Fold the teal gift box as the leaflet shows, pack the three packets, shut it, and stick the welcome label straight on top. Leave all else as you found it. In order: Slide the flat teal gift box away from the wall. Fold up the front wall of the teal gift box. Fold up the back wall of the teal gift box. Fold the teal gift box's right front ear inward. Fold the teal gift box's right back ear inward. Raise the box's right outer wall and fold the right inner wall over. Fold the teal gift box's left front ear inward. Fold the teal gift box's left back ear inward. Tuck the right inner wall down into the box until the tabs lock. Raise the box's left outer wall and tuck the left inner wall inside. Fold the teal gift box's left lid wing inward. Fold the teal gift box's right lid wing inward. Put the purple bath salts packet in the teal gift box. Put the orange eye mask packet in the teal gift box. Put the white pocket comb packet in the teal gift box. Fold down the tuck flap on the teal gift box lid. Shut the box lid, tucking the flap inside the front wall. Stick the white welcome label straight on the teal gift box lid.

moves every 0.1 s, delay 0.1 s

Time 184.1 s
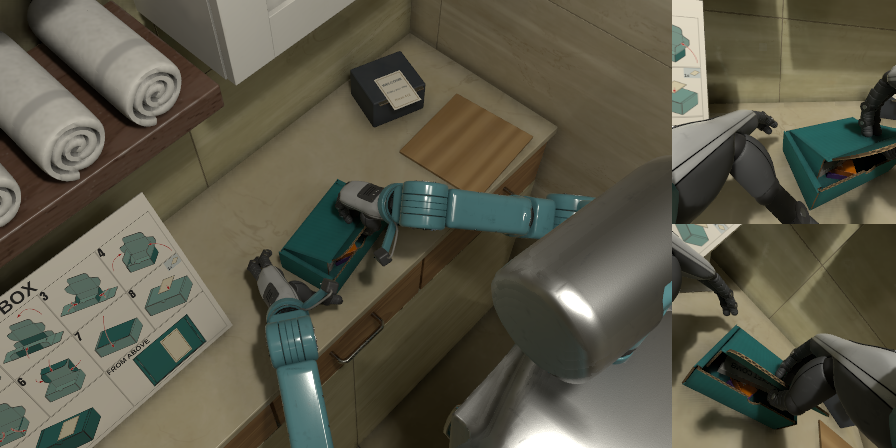C557 R496761416494599514429486569019t516530624i521563625m504564625e583747405 L472771396541572556582498443096t514529614i521378613m504377615e488757286

L500500502505494498500e503502495
L501502503504495498500e501501496
L504507506e499499500
L507510510501499500500e500499505
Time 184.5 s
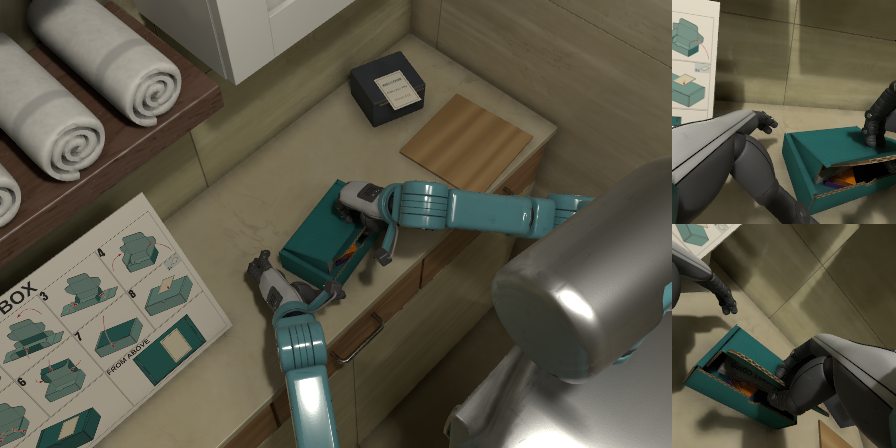C557 R496761416494599514429486569019t516530624i521563625m504564625e583747405 L473771397538567563586499450096t515530613i521378613m504377615e489758284

R500501500 L507511512e498498506
L506511510e496498506
L503508507
L502505504
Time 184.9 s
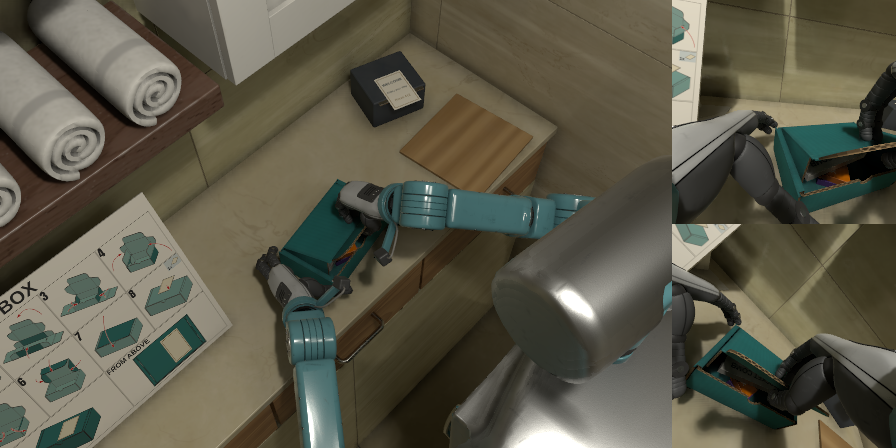C557 R497761416494599514429486569019t516530624i521563625m504564625e583747405 L475776402538567564587499450096t515530613i521378613m504377615e488757287

hold
hold
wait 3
L500500499
L500499498
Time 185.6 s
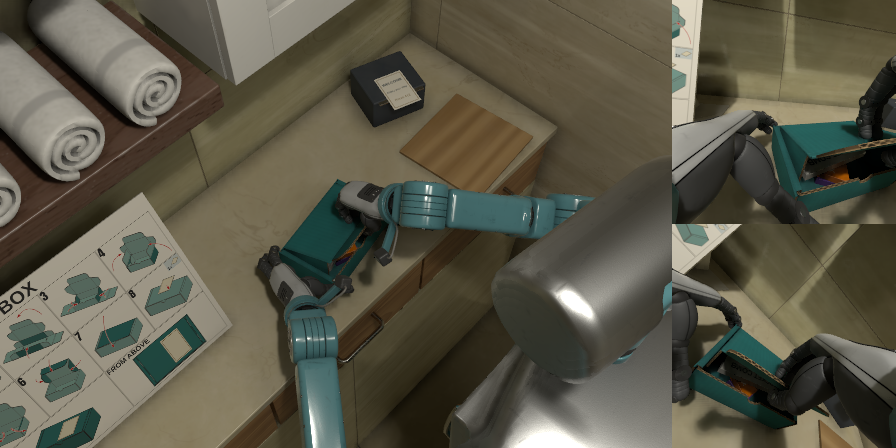C557 R496761416494599514429486569019t516530624i521563625m504564625e583747405 L476776402538567564587499450096t515530613i521378613m504377615e489757287

hold
hold
hold
L495501505500504500500t500498500m501501500
L491501510501507500500t500494503i500504502m501503501
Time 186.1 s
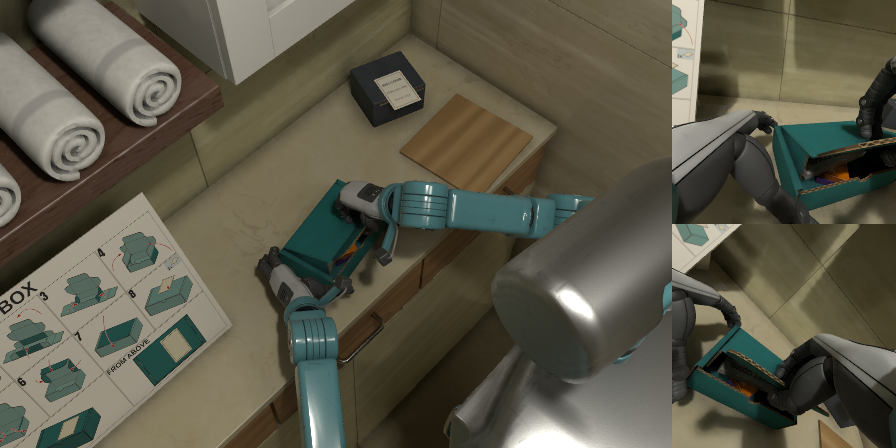C557 R497761416494599514429486569019t516530624i521563625m504564625e583747405 L476776401538567564587499450096t515530613i521378613m504377615e489757287

L492500508501506501500t500498501i500502502m500503502
L498498503t500497502i500503502m500502501
L501499501500500500500t500497502i500502501m500502501
Lt500495503i500504502m500503501
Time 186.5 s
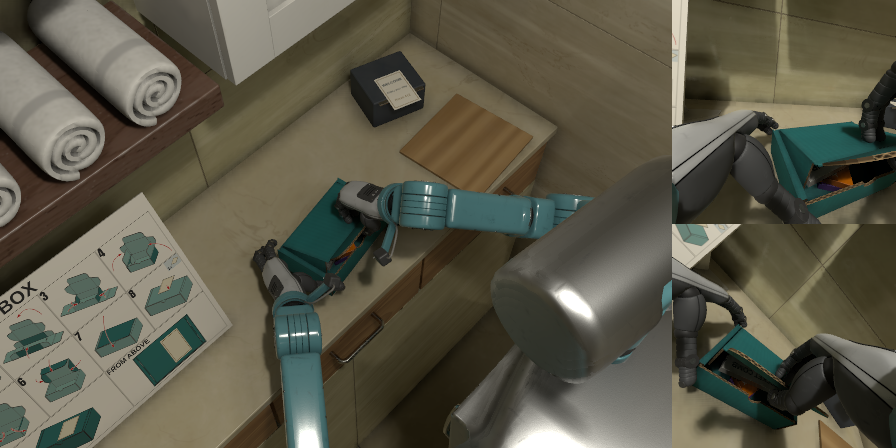C557 R496761416494599514429486569020t516530624i521563625m504565625e583747405 L473776404542567562583500444096t515526615i521380615m504380616e483755289

Lt500495502i500504502
L500500500t500498501i500502501m500502501
Lt500503498i500497499m500498500
Li500501502m500502503
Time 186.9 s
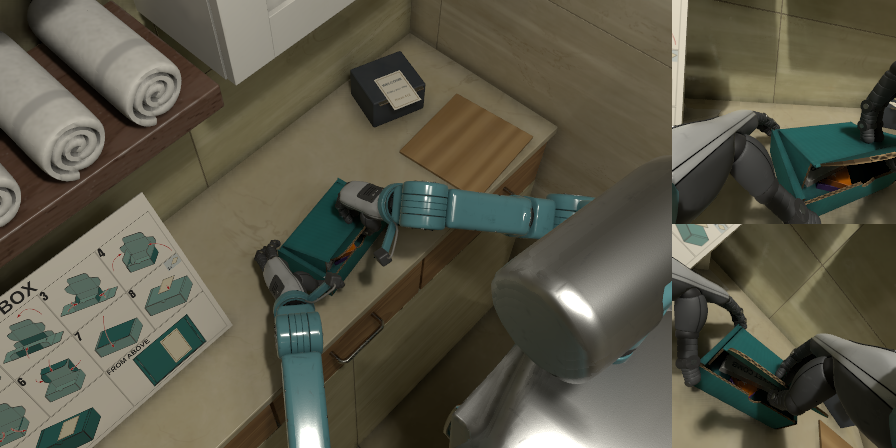C557 R496761416494599514429486569020t516530624i521563625m504565625e583747405 L474776404542567562583500444096t515523616i521383617m504382617e484755289

Lm500503503
Li500505503m500505503
Li500506503m500505503
Li500505503m500505503
Lm500505503
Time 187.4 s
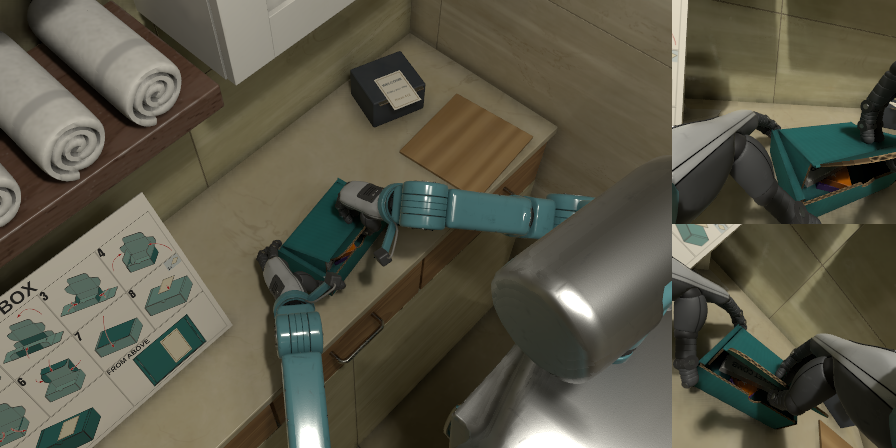C557 R496761416494599514429486569020t516530624i521563625m504565625e583747405 L474776404542567562583500444096t515526615i521387620m504386621e484755289

Li500498499m500505503
Lm500505502
Lt500499501i500503501m500501500
Lt500493504i500508504m500502500
Lt501487506i500512505m500505501
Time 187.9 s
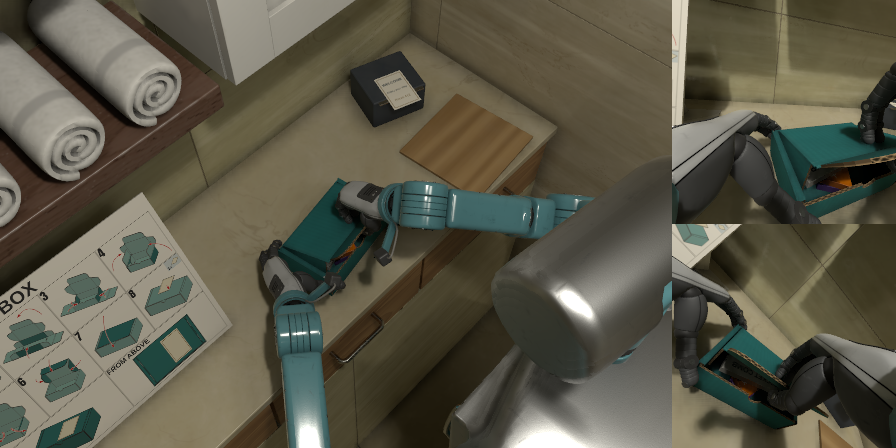C557 R496761416494599514429486569020t516530624i521563625m504565625e583747405 L473776404541567562583500444096t515525615i521388621m504390624e484755289

Lt501483506i499514504m500507501
Lm500507501
Lt500485505i499515505m500510502
Lt500487504i499516505m500511502
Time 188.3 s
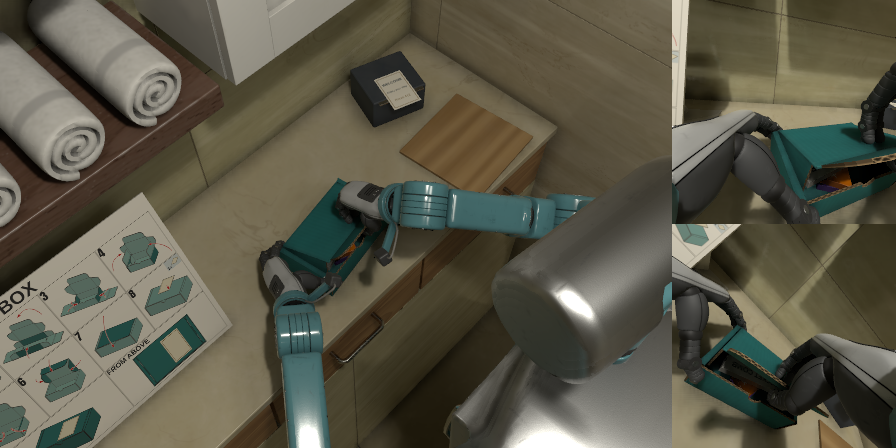C557 R497761416494599514429486569020t516529624i521563625m504565625e583747405 L474776404541567562583500444096t515517619i522391622m504392624e484755289

hold
hold
R501500500499496500500t500500501i500501501
R502499500499492500500t500496501i500504501m500503500
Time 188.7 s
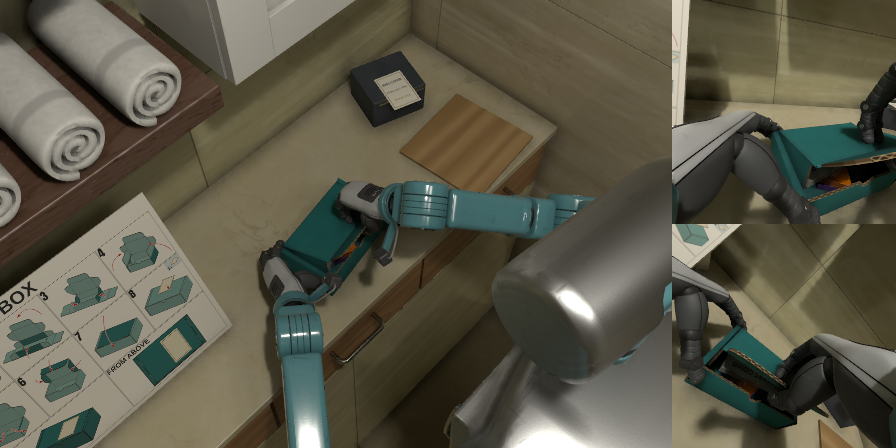C557 R497761416494599514429486569020t516529624i521563625m504565625e583747405 L474775404541567562583501444096t516517620i522390622m504392625e484755289

R503498501500489500500t500490501i500511501m500509501
R503498501500490500500t500486500i500514500m500513500
R502495501500494500500t500488500m501512500
R501490500m501509499 Lt499488503i498518505
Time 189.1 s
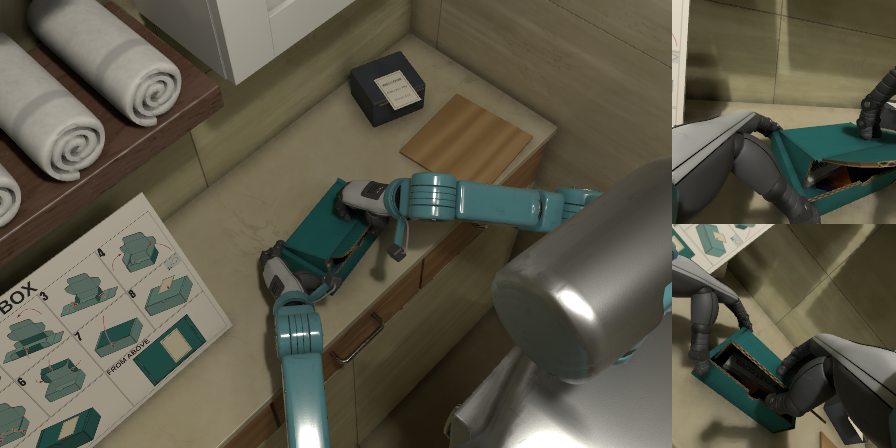C557 R498760416492599512419486558042t515519625i521575626m504575626e587746408 L474775404542567562583501444096t516517620i522390622m504391625e484755289

R499484500i500502500
R498479499t500499500i500501500m500501500
R498474498501500501500m500499501
R498471496502500503500 Lt498489503i498519505
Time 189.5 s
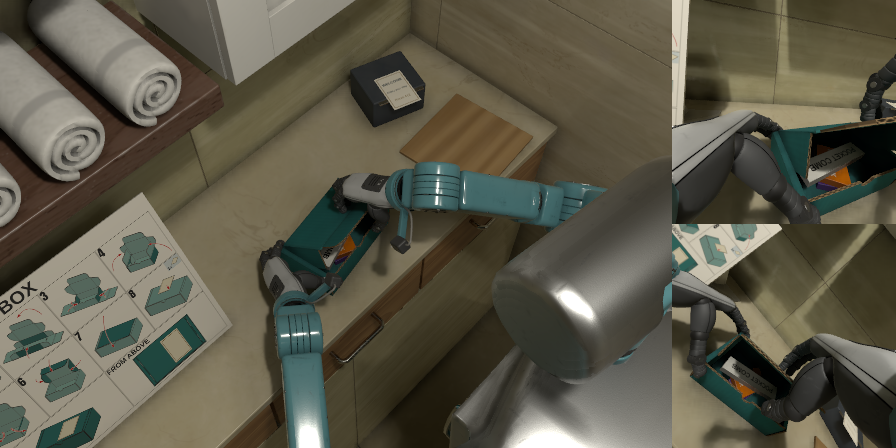C557 R498754416492599512419486557051t515514625i521579626m505581625e585744409 L474775404542567562583501444096t516517620i522390622m504392625e484755289

R501471492504500505500m500499500
R503473489505500507500
R505482486506500508500
R505490486506500509500
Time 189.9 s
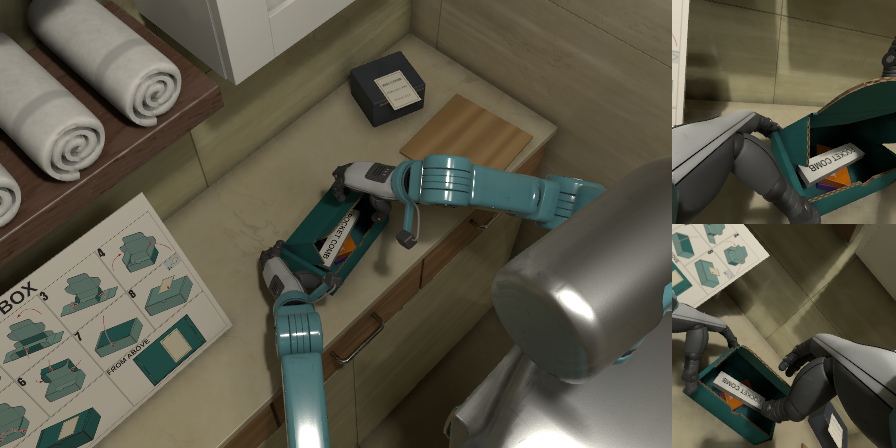C557 R498742413485597517420478556051t515514625i521580626m504580625e582742410 L474775404542567562583500444096t516518620i522390622m504392625e483755289

R504497491
R501499497501499502500
hold
R500501501500500500500 Lt498489502m501512502
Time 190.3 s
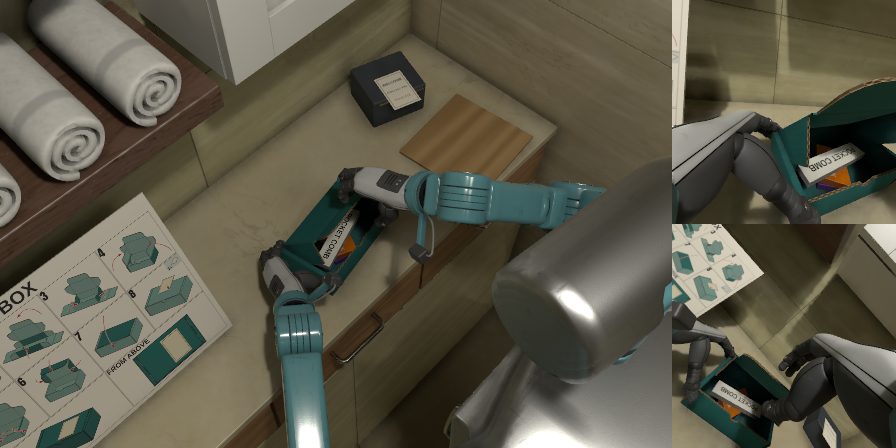C557 R499739409477595522422468554051t515514625i521580626m504580625e584744409 L474775404542567562583500444096t516518620i522390622m504392625e483755289

hold
hold
hold
hold
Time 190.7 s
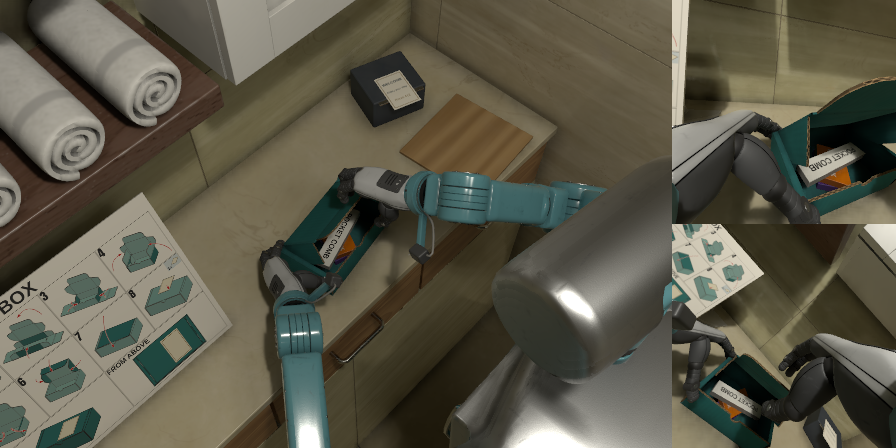C557 R499740409477595522422468554051t515514625i521580626m504580625e584744409 L474775404541567562583501444096t516517620i522390622m504392625e484755289

R501500500
hold
R500500500 Lt497492502i498518505
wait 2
R498501502t500506500i500494500m500494500 Lt498495501i499509503m500506501
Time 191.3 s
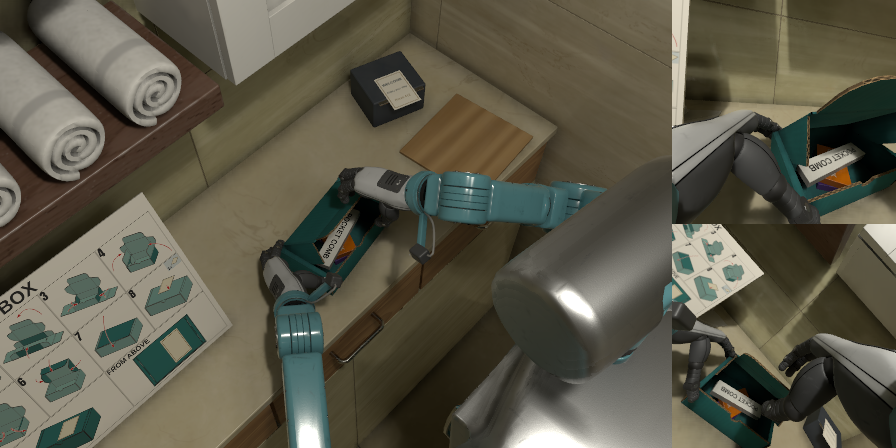C557 R499740409477595522422468554051t515514625i521580626m504580625e584744409 L474775404541567562583501444096t515517620i522390622m505392625e484755289

R496503503t500511500i500489500m500489500 Lt500499500i501500500m500499500
R494506504501500501500t500510498i500494499m500497499 L500503500500501501500t500500499i500499499
R493508505t500501500i500498500m500499500 L499504499501502502500t500501499i500499499m500499499
R494509505501500501500t500502500i500497500m500496500e504500502 L499504499502502503500t500502499i499499499m500498499
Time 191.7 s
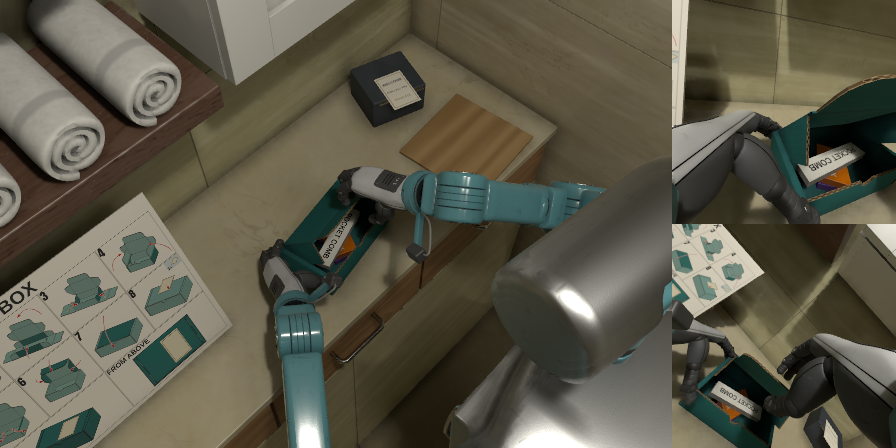C557 R498741410476594523422467554034t515522625i521571625m505572625e584744409 L474776404541567562583501444096t516518619i523388621m504390625e484755289

R496507503t500509499i500493499m500495500 L499505499503502504500t497503499i499498499m500497498
R498504502t502526492i500483495m500491497 Lt501504498i499497498m500497498
R499502500t500501500i500499500m499500500 Lt497502499
Rm500500501 Lt501499500i498498498
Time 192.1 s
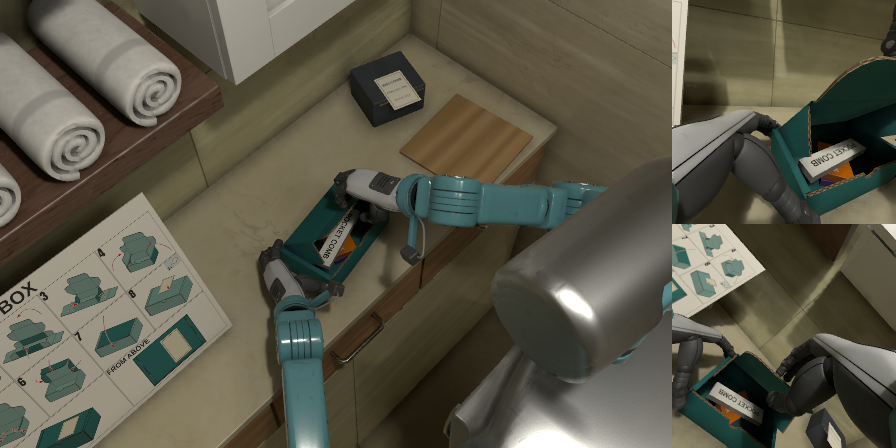C557 R496744412475594524423466554011t516537621i521561623m505567624e585745409 L473777404540567563581507442096t515522618i523385619m505387623e483755287

Ri500508503 Lt502498501
Lt501498501i499500500
Ri500501500 Lm500497498
Lt499500500
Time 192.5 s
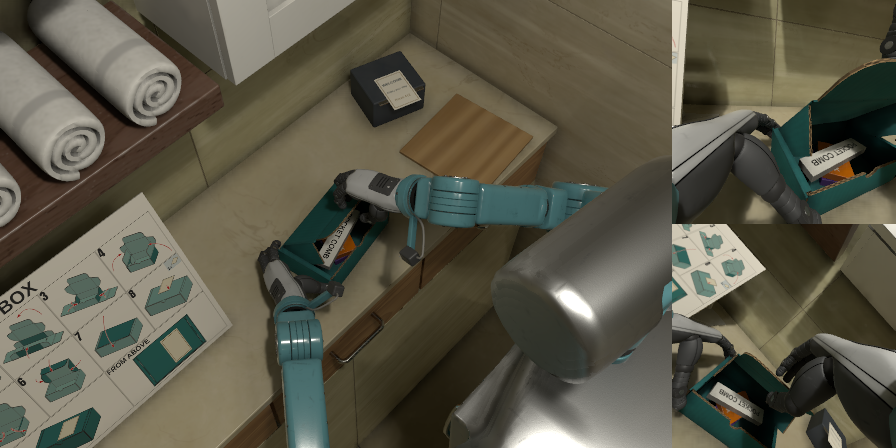C557 R496744412475594524423466554027t515526624i521568626m504568625e586745409 L473777404540567563581507442096t516521618i521384618m505386622e483755287

R500499499 L500499501m500498498
Li500501500
L500499500
hold
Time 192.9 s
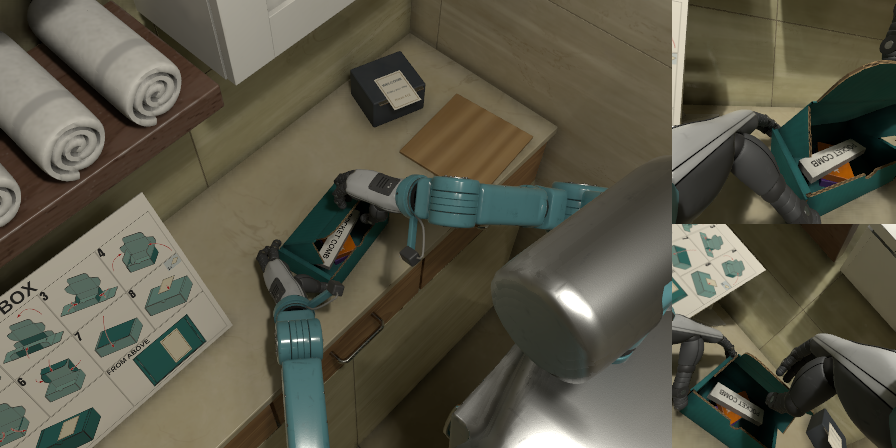C557 R496744412475594524423466554028t515525624i521568625m504568625e585745409 L473777404540567563581507442096t515521618i521385619m504384620e483755287

hold
hold
R501502500 Lt500496502i500504502m500505503
R503506498
R510516492501500502500 Lt500498501i500503502m500505503
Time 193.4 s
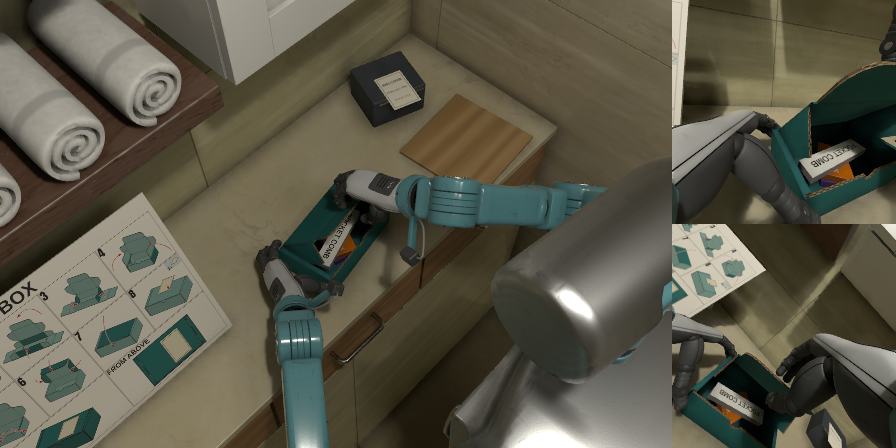C557 R496744412475594524423466554028t515525624i521568625m504568625e586745409 L473777404540567563581507442096t515520618i521386619m505385620e483755287

R518526487502500503500 Lt500502499i500497499m500505503
R522535485503500504500 Lm500505503
R520541486504500505500 Lm500505502
R516544489504500506500 Lt500496502i500503502m500502500
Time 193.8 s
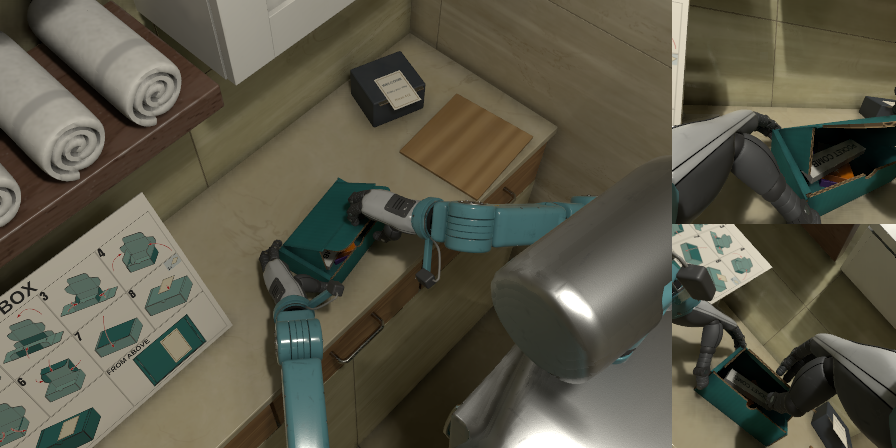C557 R502754407472592526424462553028t515525624i521568625m505568625e597750405 L473777404540567563581507442096t515521618i522385619m505391624e483755287

R511544492504500506500e535506484 Lt500488504i499509503m500504500
R507537495504500506500m499500500 Lt500480505i499513504m500507500
R503529498504500506500 Lt500479505i499512504m500508501
R500521500504500506500 Lm500510501
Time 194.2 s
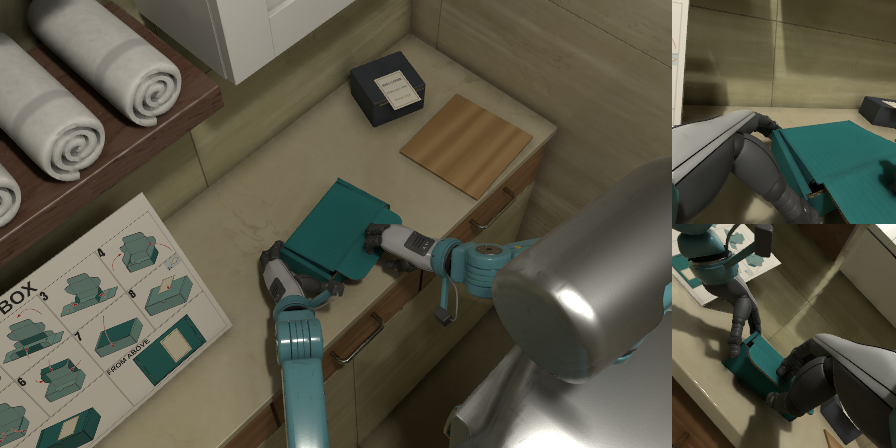C557 R507771404464588532428452550028t515525624i521568625m504569626e612753398 L473777404540567563581507442096t515518620i521390621m504392624e483755287

R499515501504500505500 Li499510503
R497511502504500505500 Lt500483504
R496509504504500505500 Lm500511502
R495507505504500505500
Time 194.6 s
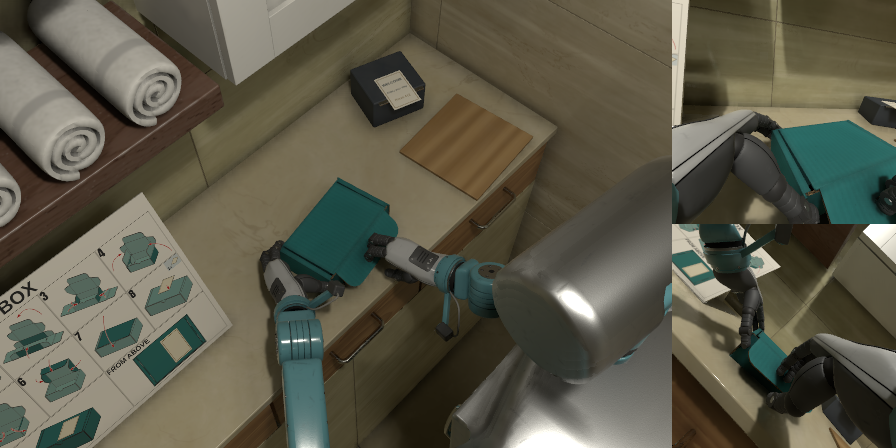C557 R506777404456582537432443547029t515525624i521570625m504569626e615754394 L473777404540567563581507441096t515516621i522389621m504391624e483755287

R495506505503500505500i500498500m501500500
R496504503502501503500
Ri501499501 Lt499485503i499512504m501513502
hold
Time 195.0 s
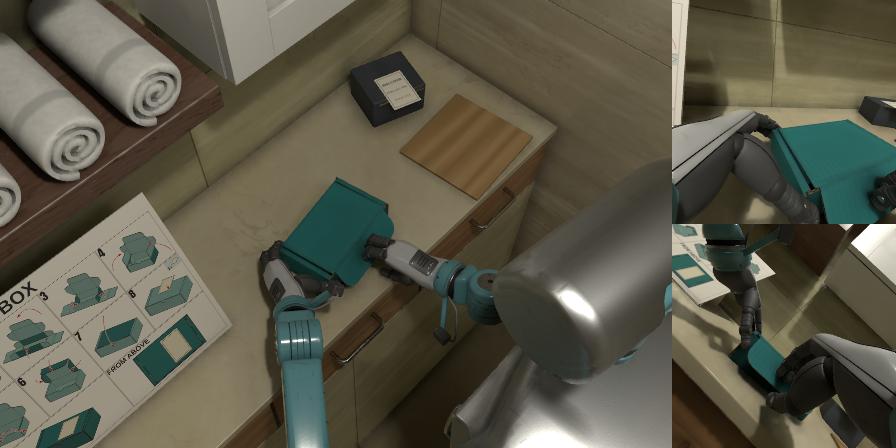C557 R505778405450576541437436543028t515525624i521568625m504569626e616755391 L473777404540567563581507441096t516515621i522389620m504391624e483755287

R498503502499500499500
hold
Ri501501500
hold
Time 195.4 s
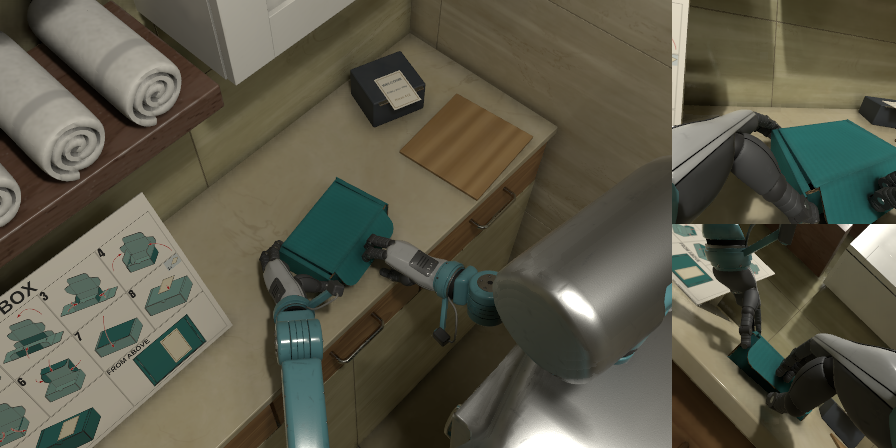C557 R505778405450576541437435543028t515525624i521567626m504569626e616755391 L473777404540567563581507442096t515515621i522388620m504391624e483755287

hold
R496502504501500501500i500501500 Lt498486503m501514502
R494501506502500502500
R493498506502501503500
